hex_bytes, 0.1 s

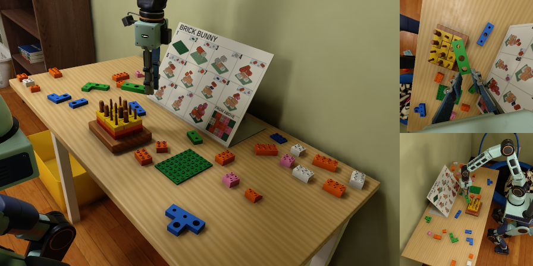R -112 380 851, -1 100 0, 25 0 97, 27. Base. Camera 539, 4 53 85, 100 -7 0

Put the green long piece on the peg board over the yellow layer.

84A7F78008047F26EFDEF800800800
